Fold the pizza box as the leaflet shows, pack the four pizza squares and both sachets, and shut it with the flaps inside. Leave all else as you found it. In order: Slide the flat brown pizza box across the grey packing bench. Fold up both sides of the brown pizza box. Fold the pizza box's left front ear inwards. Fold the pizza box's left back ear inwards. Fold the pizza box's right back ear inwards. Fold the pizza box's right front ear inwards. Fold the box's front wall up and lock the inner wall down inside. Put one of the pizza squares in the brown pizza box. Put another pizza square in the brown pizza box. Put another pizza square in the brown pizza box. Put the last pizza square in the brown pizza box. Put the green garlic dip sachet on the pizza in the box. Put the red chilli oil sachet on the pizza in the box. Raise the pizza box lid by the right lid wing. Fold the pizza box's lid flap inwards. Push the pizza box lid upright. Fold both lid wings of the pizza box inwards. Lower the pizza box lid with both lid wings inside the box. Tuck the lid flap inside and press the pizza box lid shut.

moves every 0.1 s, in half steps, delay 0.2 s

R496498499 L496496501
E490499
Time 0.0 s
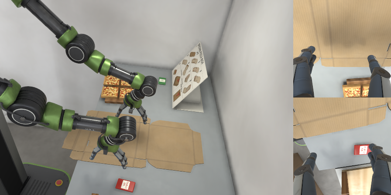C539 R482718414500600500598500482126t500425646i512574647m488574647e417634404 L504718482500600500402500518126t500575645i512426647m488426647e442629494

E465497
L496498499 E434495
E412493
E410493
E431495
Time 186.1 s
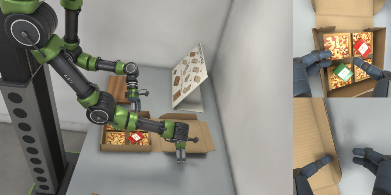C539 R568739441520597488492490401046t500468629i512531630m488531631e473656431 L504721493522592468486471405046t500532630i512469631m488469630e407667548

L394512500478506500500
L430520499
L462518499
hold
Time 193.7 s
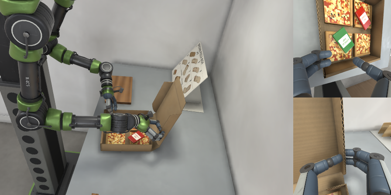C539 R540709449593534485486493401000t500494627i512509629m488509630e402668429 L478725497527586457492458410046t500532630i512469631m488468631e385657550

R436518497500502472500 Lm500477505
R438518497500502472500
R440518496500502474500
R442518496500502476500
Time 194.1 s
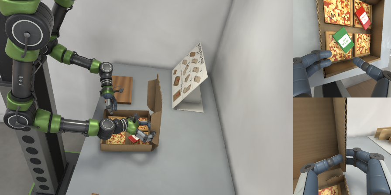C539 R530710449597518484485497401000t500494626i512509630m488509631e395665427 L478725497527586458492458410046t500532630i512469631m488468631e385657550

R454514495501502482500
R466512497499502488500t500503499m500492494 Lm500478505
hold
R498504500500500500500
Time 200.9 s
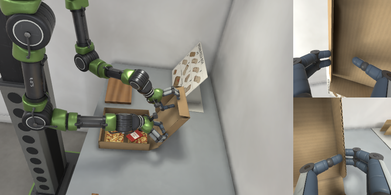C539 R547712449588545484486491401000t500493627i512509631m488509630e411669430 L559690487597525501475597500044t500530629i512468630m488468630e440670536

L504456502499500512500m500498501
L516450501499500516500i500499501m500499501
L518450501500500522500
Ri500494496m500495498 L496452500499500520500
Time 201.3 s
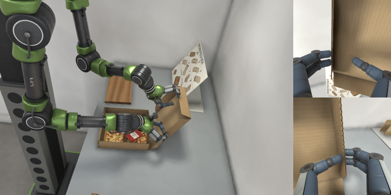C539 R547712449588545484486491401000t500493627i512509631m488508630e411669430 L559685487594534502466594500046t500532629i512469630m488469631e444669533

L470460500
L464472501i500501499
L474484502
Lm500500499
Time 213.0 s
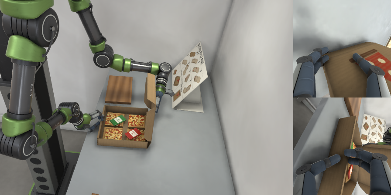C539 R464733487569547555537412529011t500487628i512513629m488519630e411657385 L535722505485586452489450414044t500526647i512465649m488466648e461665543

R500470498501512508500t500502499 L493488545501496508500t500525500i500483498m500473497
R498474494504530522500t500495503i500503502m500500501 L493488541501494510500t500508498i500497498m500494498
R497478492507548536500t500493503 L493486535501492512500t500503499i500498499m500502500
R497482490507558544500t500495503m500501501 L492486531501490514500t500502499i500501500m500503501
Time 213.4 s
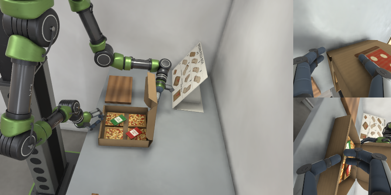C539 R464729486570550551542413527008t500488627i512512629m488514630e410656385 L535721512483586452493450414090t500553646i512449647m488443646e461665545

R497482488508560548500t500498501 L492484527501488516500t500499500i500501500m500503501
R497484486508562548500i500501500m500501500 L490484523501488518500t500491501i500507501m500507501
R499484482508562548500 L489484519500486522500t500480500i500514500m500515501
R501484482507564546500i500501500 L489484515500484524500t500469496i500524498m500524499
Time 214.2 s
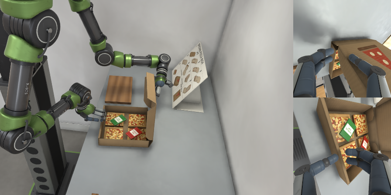C539 R464724480558581512581446475016t500483630i512516631m488516630e402660396 L532716519471581448518452414027t500520641i512477643m488474645e461665547

R510486471511564543500i500501500m500501500 L485486493501476536500t500499497i500500497m500502498
R512486469511564541500 L483488491501476536500t500490493i500507495m500509495
R511486465511564541500i500501500 L485488489501474538500t500496496i500503497m500504497
R515488463511564541500 L485488487501474538500t500510494i500499493m500500488
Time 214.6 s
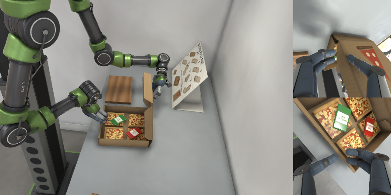C539 R466723475538593500577469444017t500482630i512517631m488517631e396662405 L530714518463574444538457418022t500518638i512479638m488478642e460666547

R517488459511566541500t500499500i500501500m500501500 L487486487501474538500t500512491i500495494m500493492
R519490457513566541500 L489484487501474538500t500514491i500491496m500491493
R521488452513566539500i500501500m500501500 L491482487501474538500t500499493i500502498m500502497
R522490450513566539500 L493482486501474536500t500502496i500498499m500499498
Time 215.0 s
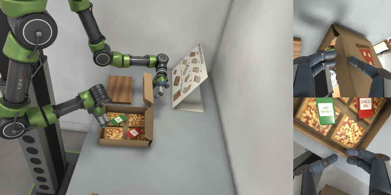C539 R467721470518598497560487421019t500482630i512517631m488517631e394663413 L528712516457567440555467424030t500525630i512478631m488477633e458666547

R526490446513566539500t500499500i500501500m500501500 L495482486500476534500t500501499i500499500m500499499
R532492442515566539500 L497484488500478532500
R533492437515566539500t500498500i500501500m500501500 L499486492500484524500t500502502
R539492433517566537500t500500499 Lt500503503i500501500m500502500
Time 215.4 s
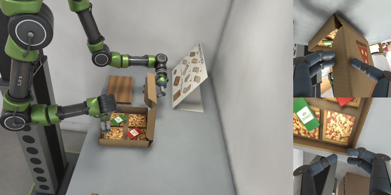C539 R471719461492600504523505403021t500481630i512518631m488518631e395665427 L527709514453557433572481433036t500528625i512475631m488475631e457667547

R543494429517566537500t500498500i500502500m500502500 L498496496500496506500t500500502i500503499m500504499
R549494424517566537500t500500499i500501500m500501500
R556494420517566539500t500498500i500502500m500502500 Lt500497500
R566494417519566539500t500499500i500500499m500501500 Li500502499
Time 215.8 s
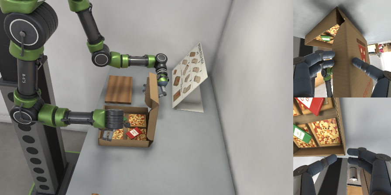C539 R478718451476595520484516403023t500479630i512520631m488520631e403668435 L527708513452554431576486437036t500530628i512477630m488476630e456667547

R580494416519564539500t500497500i500502500m500502500 Li500502500
R594494415521562539500t500499500i500501500m500501500 Lt500498500
R617490427525558540500t500497500i500504500m500503500 Lm500503500
R639484448529554542500t500499500i500501500m500501500 Lt500498500i500501500
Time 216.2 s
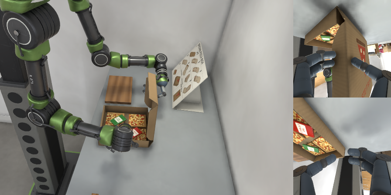C539 R490717438466585541447519417027t500477630i512521631m488521631e419670434 L527708513452554431576486437034t500528628i512479630m488476630e456667547

R649476485529542540500t500497500i500503500m500503500 L498498500t500498500i500501500
R650468527529530536500t500499500i500501500m500501500
R631464563526516528500t500497500i500503500m500503500
R604464585522508522500 Lm500502500
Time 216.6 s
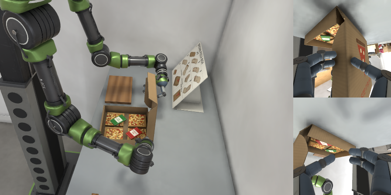C539 R513714433462568563424515437032t500475630i512524631m488524631e442668423 L527708513452554431576486437032t500527628i512480630m488477631e456667547

R577468587517502515500 Lt500500501
R554474580513498509500
R534480560508498505500 Lt500501501i500499501m500501500
R517488535
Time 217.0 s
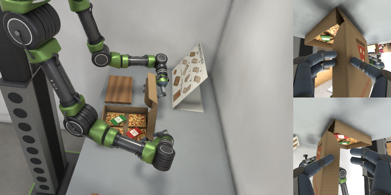C539 R528709446456556570421513440036t500473630i512526631m488526631e457663422 L527708513452554431576486437031t500527629i512480630m488478631e456667547

R505494516
hold
hold
hold
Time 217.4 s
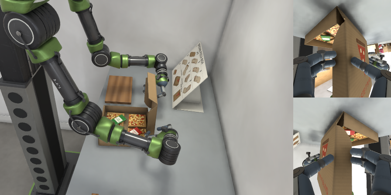C539 R530707451455554571421513440036t500473630i512526631m488526631e459663422 L527708513452554431576486437032t500528629i512479631m488478631e456667547

R505498510501496512500 L498496498499492512500
R507498520500494522500 L498494496500486522500
R504496522500494522500 L498494494500486522500
R493498519 L497496492
R485500515 L497496492500494506500
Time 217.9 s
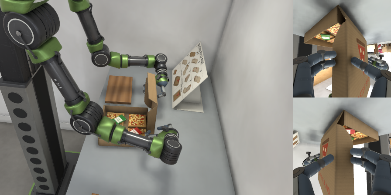C539 R531707452452552571421510439036t500473630i512526631m488526631e462662422 L527707513452552429578490439032t500528629i512479631m488478631e456667547

R481500513 L495496492m500501500
R481500515500502500500 L493498492500496500500
R485500515500504500500 L495498490500496500500t500499500i500495500m500496499
R489498515500506500500 L497500490500496500500m500495499
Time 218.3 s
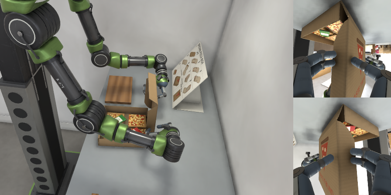C539 R529707455447549570422505438036t500473630i512526631m488526630e462662423 L527707512452549427582495443033t500528629i512479631m488478631e455667546

R489498515500506500500 L499500490500496500500t500498500
R491500517502506500500m500499500 L497500490500494500500i500499500
R491500517502506500500t500501500i500499500 L497498488t500501500m500499500
R493500517500508500500 L497498488500494500500t500498499i500502499m500502500
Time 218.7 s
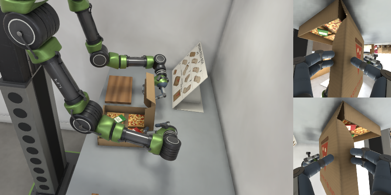C539 R528707457449549571420505440036t500473630i512526631m488527630e458663424 L527707510453549426583495444036t500527629i512475631m488472630e454667546

R493498515500508498500 L497498488498494500500t500497499i500503499m500504500
R495498514m500498501 L497500490498494500500
R497498514500506500500t500501500m500500501 L497500490500494498500i500502500
R497498516500506500500t500503499i500498499m500499500 L499500492500494498500t500498500i500502500m500504500
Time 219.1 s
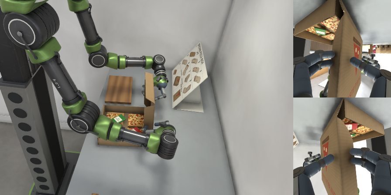C539 R527707459452549573418505443035t500474630i512525631m488526630e456664425 L527707508455548425585495447033t500525628i512476630m488472630e452668545

R497500514500506500500t500501500i500499500 L499498492500494500500i500503500
R497500514500506500500t500502499i500498499m500498500 L499498492500494500500t500497499m500504499
R499500512500508500500t500503498i500498499m500497500 L499498492500494500500t500497499i500504499m500504499
R499498512500508500500 L500500494500494500500t500496499i500505499m500504499
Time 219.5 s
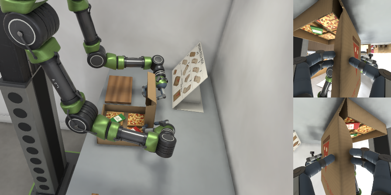C539 R527707461454548574417505445033t500475629i512524630m488526629e454665426 L527707507458548423586494449029t500523628i512478630m488475630e450668545

R499498512502508500500 L500500494500494500500i500505498m500504499
R499498510502508500500t500500501 L500498494498494500500t500496499i500506498m500504499
R499500510500508500500 L500498494498494500500t500496499i500506498m500504499
R499500508 L498498494t500496499i500506499
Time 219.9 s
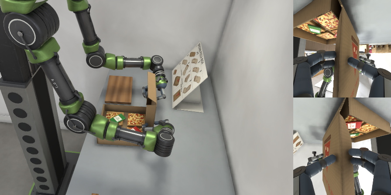C539 R527707462457548576415506448029t500478627i512522629m488526629e452665426 L527707506461548422588495452024t500520627i512480629m488478629e449668545

R499500508500506498500t500500499 L498498494500496500500t500496499i500507498m500504499
Rt500500499 Lt500495499i500507498m500505499
Li500507498
R498500504500502500500 L498498496t500495499i500508498m500505499
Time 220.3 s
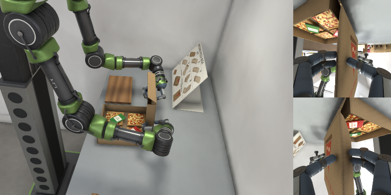C539 R527707463459548578413506451029t500478628i512522629m488526629e451666427 L528707506463548420589495455018t500517626i512482629m488481629e448669545

Li500506499m500503500
Lt500499500i500505499m500501500
Lt500501502i500503500m500499501
Lt500502502i500502500m500498501
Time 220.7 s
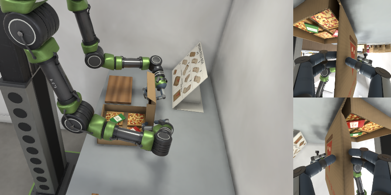C539 R528707464460548578413506452030t500478628i512522629m488526630e451666427 L528707506463548420589495455013t500515626i512484629m488484629e448669545

Lt500502502m500498501
Lt500502502m500498501
Lt500502501i500502499
hold
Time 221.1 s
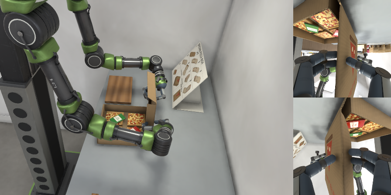C539 R528707464460548578413506452029t500478628i512522629m488526629e451666427 L528707506463548420589495455017t500517628i512483630m488482630e448669545

Li500501500
hold
hold
hold
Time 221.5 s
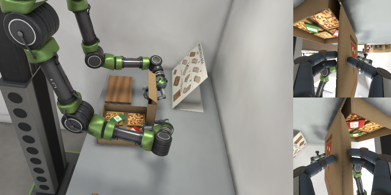C539 R528707464460548578413506452029t500478628i512522629m488526629e451666427 L528707506463548420589495455020t500519629i512482630m488481630e448669545

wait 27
Rt500498501i500502501m500499501
Rt500498502
R498498500498500502500t500497502
R496498500498498504500t500499501i500500501m500497501
hold
R496498502500498504500t500502500i500499500m500499500
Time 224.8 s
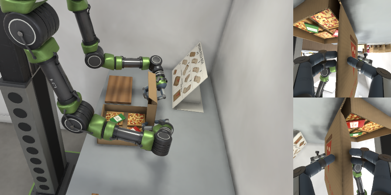C539 R528707464460548578413505452033t500475629i512524630m488526630e451666427 L528707506463548420589495455021t500519629i512482630m488481631e448669545

R496496504500500504500t500504498i500498499m500498499
R496496504500500506500i500498499
R498496506t500503499i500497499m500496499
R498496506500502504500
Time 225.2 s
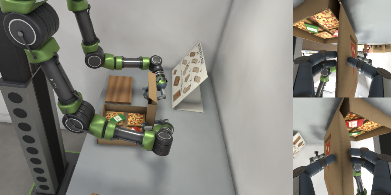C539 R527707464457546578413503451030t500478628i512522630m488527630e451666427 L528707506463548420589495455021t500519629i512482630m488481631e448669545

hold
R498498506
R498498506500504500500
R498498506
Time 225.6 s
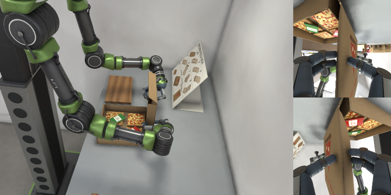C539 R527707464457546578413501451028t500479628i512522630m488526631e452666427 L528707506463548420589495455021t500520629i512482630m488481631e448669545

R498498506500504500500
R498496506500504500500
R499498508m500496499
R499498508500504500500
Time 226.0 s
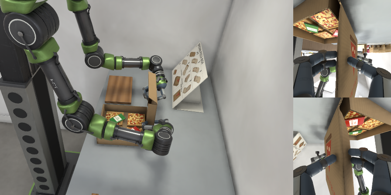C539 R527707465459545579412501453027t500479628i512521630m488526630e451666427 L528707506463548420589495455021t500520629i512482630m488481631e448669545

R501498508500504500500
R500498506500504500500i500498499
R500498506500504500500
R498498506500504500500t500502500i500496499m500495499
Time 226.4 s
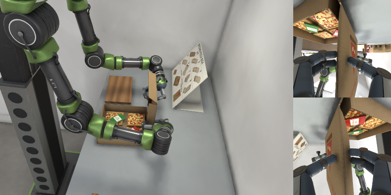C539 R528707465460545580411501455027t500479628i512521630m488525630e450666427 L528707506463548420589495455021t500520629i512482630m488481631e448669545

R498498506500504500500t500503499
Rt500503499i500495499m500495499
R500498504t500504499i500495499m500495499
Rt500504499i500495499m500495499
